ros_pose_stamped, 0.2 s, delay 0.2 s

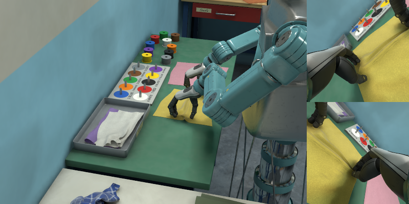R 344 -321 18, 0 -4 -100, 100 -9 1, 1, tips 15 35 123, 20 50 125, 5 51 124. L 360 -132 15, 1 1 -100, -100 9 0, 48, tips 14 -15 124, 21 -78 125, 4 -79 125. Base. Camera 229 1361 917, 15 -86 -49, -98 -18 2
right_pose: {position: {x: 0.3438, y: -0.3210, z: 0.0180}, orientation: {x: 0.739, y: 0.673, z: -0.014, w: 0.017}}
right_gripper: {position: 0.0008}
right_thumb: {thumb_x: 0.0149, thumb_y: 0.0349, thumb_z: 0.1232}
right_index: {index_x: 0.0195, index_y: 0.0501, index_z: 0.1246}
right_middle: {middle_x: 0.0049, middle_y: 0.0514, middle_z: 0.1244}
left_pose: {position: {x: 0.3602, y: -0.1320, z: 0.0149}, orientation: {x: -0.673, y: 0.740, z: 0.001, w: 0.005}}
left_gripper: {position: 0.0482}
left_thumb: {thumb_x: 0.0145, thumb_y: -0.0152, thumb_z: 0.1244}
left_index: {index_x: 0.0207, index_y: -0.0781, index_z: 0.1253}
left_middle: {middle_x: 0.0043, middle_y: -0.0785, middle_z: 0.1250}
base: {forward: 0.0000, left: 0.0000, turn_left: 0.000}

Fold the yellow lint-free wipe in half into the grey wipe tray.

right_pose: {position: {x: 0.3438, y: -0.3212, z: 0.0170}, orientation: {x: 0.739, y: 0.673, z: -0.014, w: 0.017}}
right_gripper: {position: 0.0001}
right_thumb: {thumb_x: 0.0168, thumb_y: 0.0490, thumb_z: 0.1182}
right_index: {index_x: 0.0199, index_y: 0.0408, index_z: 0.1206}
right_middle: {middle_x: 0.0049, middle_y: 0.0470, middle_z: 0.1223}
left_pose: {position: {x: 0.3603, y: -0.1309, z: 0.0110}, orientation: {x: -0.673, y: 0.739, z: 0.001, w: 0.003}}
left_gripper: {position: 0.0320}
left_thumb: {thumb_x: 0.0159, thumb_y: -0.0195, thumb_z: 0.1245}
left_index: {index_x: 0.0208, index_y: -0.0740, index_z: 0.1253}
left_middle: {middle_x: 0.0039, middle_y: -0.0740, middle_z: 0.1253}
base: {forward: 0.0000, left: 0.0001, turn_left: 0.000}
